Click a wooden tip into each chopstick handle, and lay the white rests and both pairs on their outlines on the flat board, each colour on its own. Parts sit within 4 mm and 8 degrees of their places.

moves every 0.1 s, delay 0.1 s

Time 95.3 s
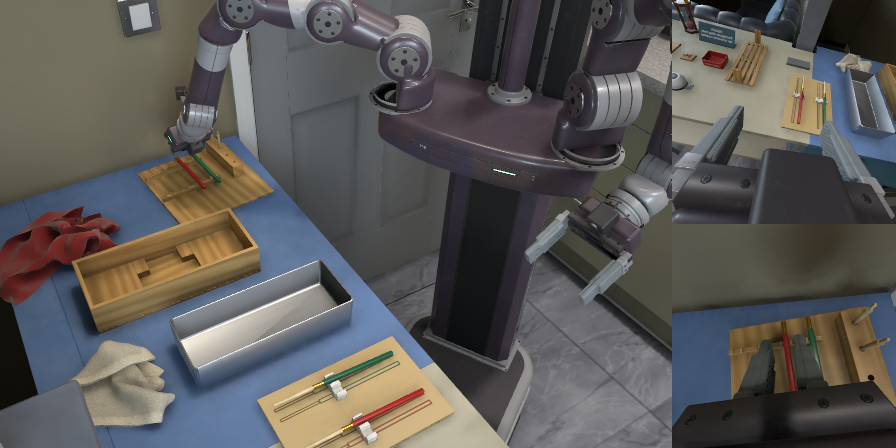C541 R406727583462576553581500558026e458621550 L582676420426546451444498583094e623582462

R501514500
R500518500
R501518500
R501514500
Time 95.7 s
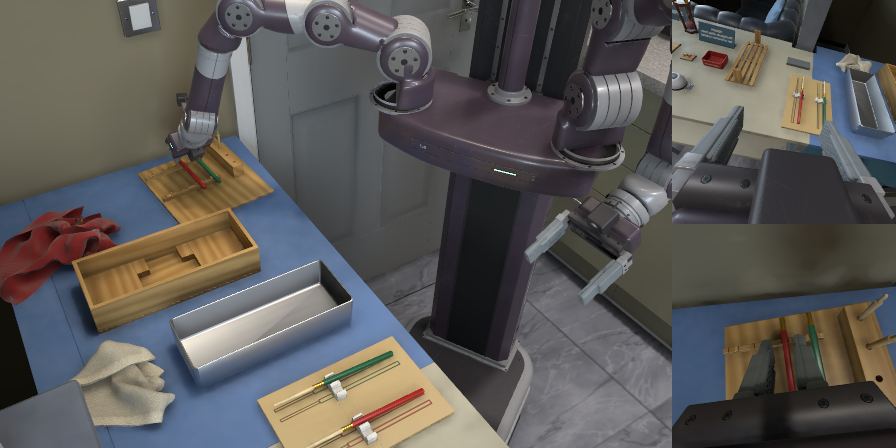C541 R406732583462576553581500558026e457625550 L582676421426547451444498583094e623582462

R501510500500500501490
R501507500
R501504500
hold
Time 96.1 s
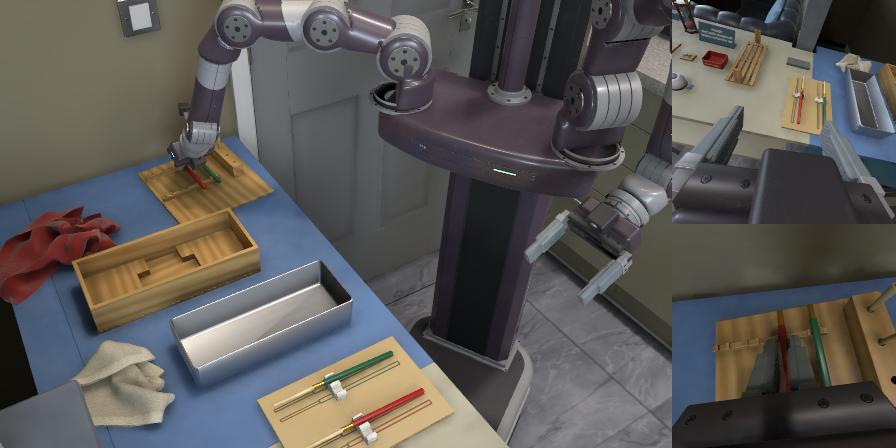C541 R406737583462575553581500558016e456630550 L582676420426547451444498583094e623582462

hold
R501499500
R501499500500500500484
hold
hold
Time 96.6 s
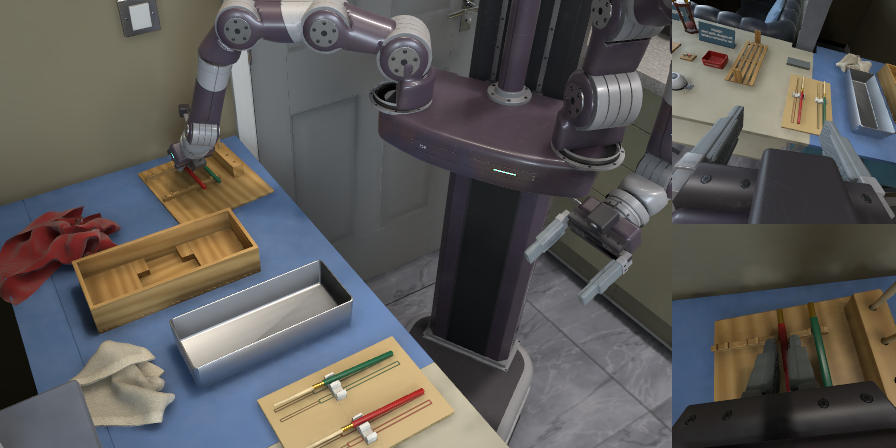C541 R406738583462575553581500558008e456631550 L582676420426546451444498583094e623582462

hold
hold
R501500500
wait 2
R501493500
R501486500
R500476499496503502500
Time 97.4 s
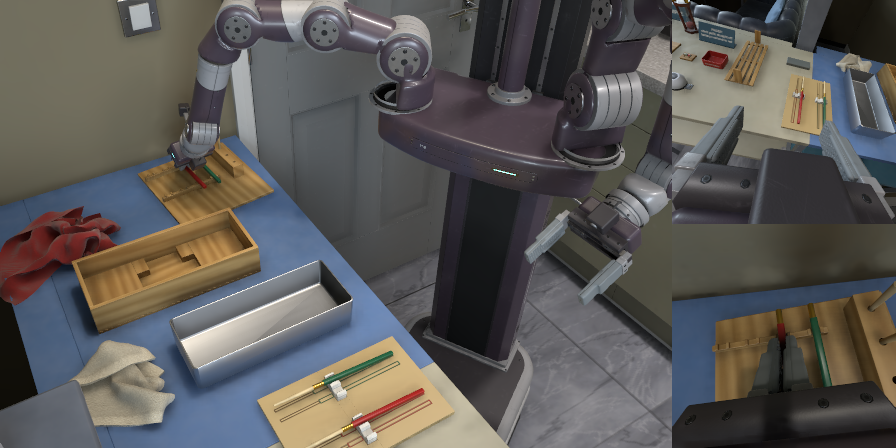C541 R406736583462575553581500558008e456630550 L582676420426547451444498583094e623582462

R500470499490506504500
R500466499481512507500
R500466500473517510500
R503467501469519510500
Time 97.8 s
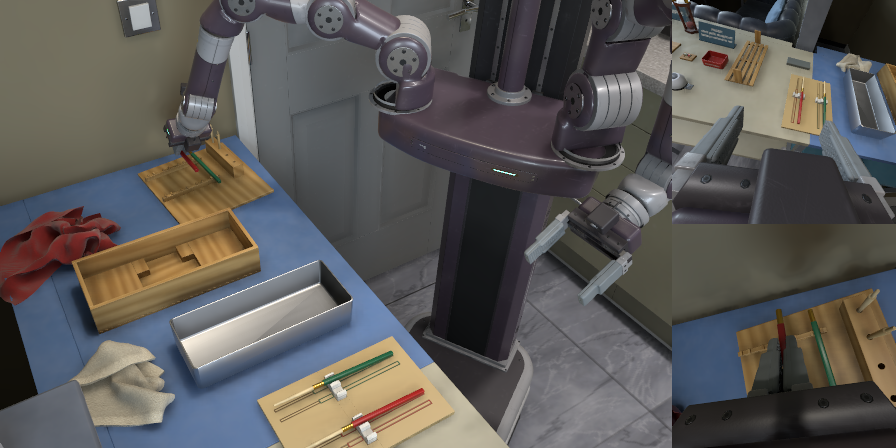C541 R405725583461582543587517546008e460618553 L582676420426546451444498583094e623582462

R508469502468520509500
R513471503467521508500
R516474505467522508500
R517479507467523507500
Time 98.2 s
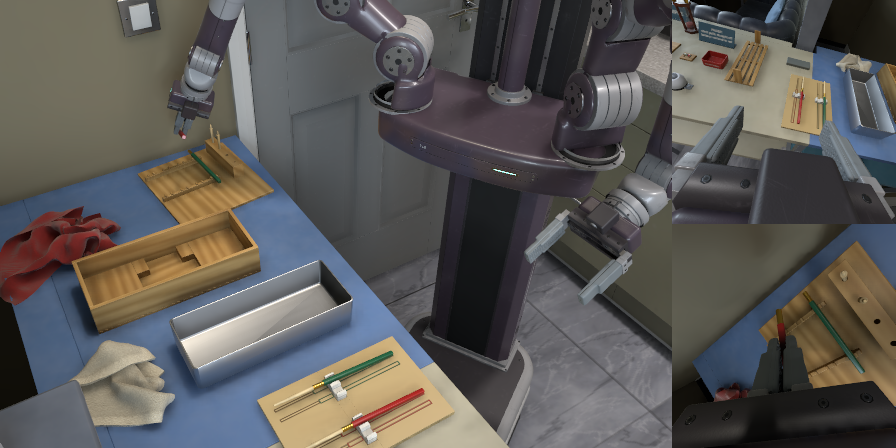C541 R409711584457590511590543499008e470601566 L582676421426546451444498583094e623582462

R519482509467523506500
R520485510467522505500
R520486511467522505500
R520488512468523505500
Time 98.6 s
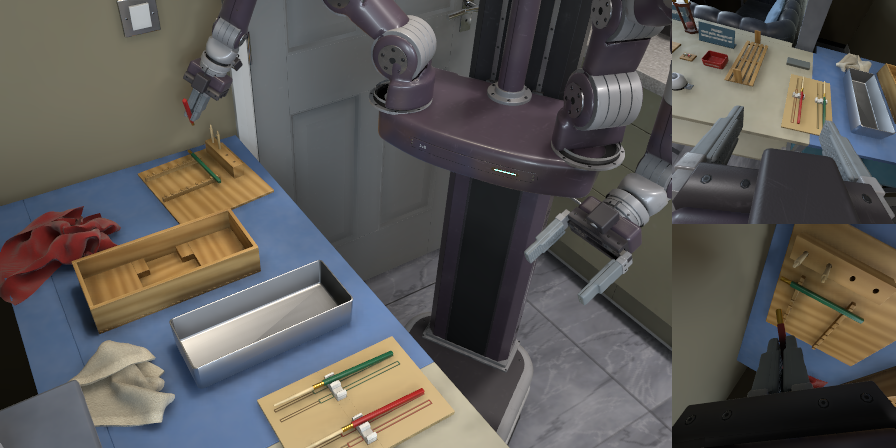C541 R415705587451586488581540456008e476597575 L582676421426546451444498583094e623582462

R522491513468523505500
R522495514468522504500
R522499513469520504500
R516509510477515502500
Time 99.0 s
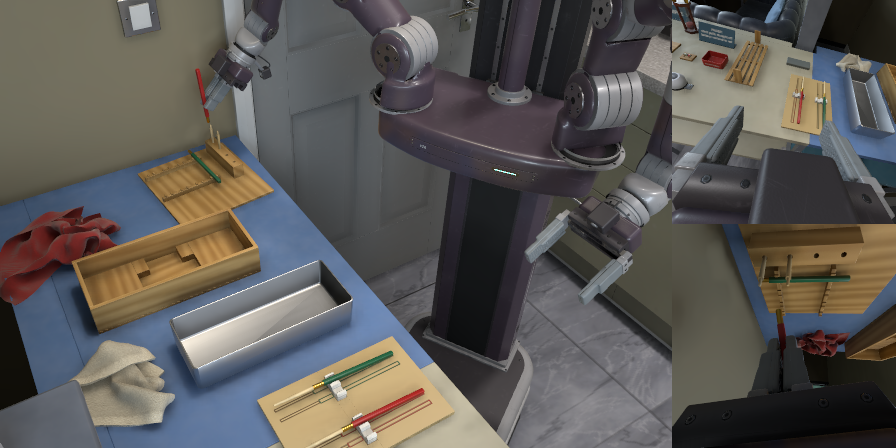C541 R425703594437570467555511417008e485601591 L582676421426546451444498583094e623582462

R509517506487509500500
R504513502
R502505499499501500500
R501500498
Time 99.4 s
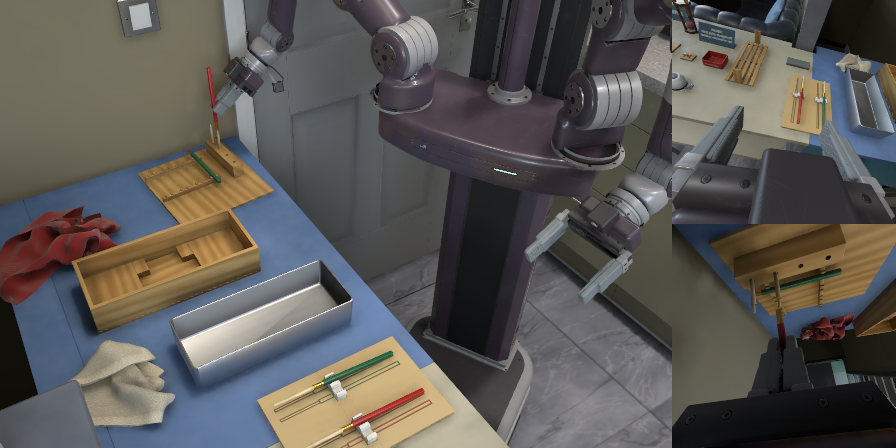C541 R428707596434566464548501412008e486606596 L582676421426546451444498583094e623582462

hold
hold
hold
R501499499
R502499498
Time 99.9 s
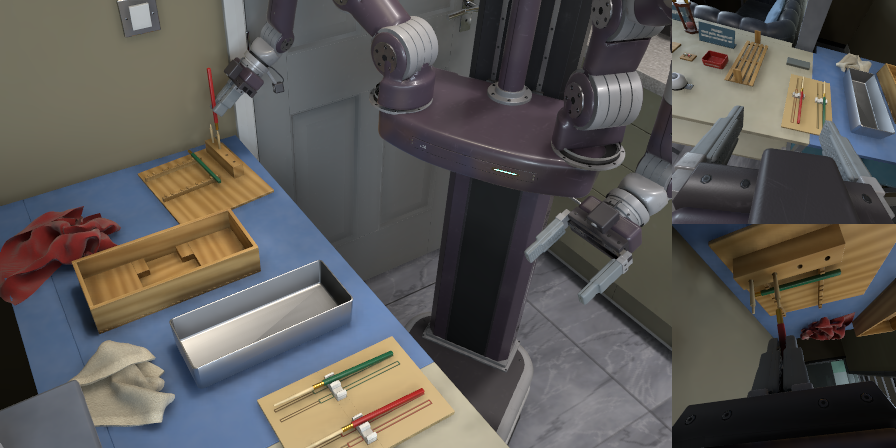C541 R428708596434566464548500412008e486606596 L582676421426546451444498583094e623582462

hold
hold
hold
R500500499
R500502499
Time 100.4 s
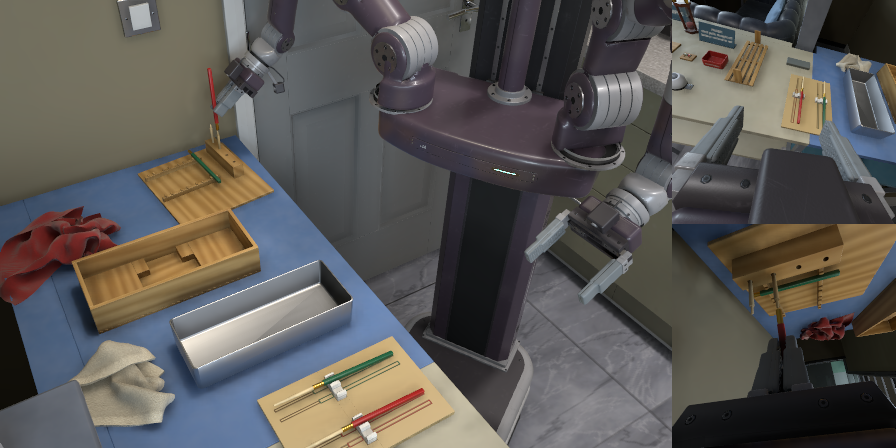C541 R428708595434566464548501412008e486606596 L582676421426546451444498583094e623582462

R500503499
R501503500
R501502500
R501502500
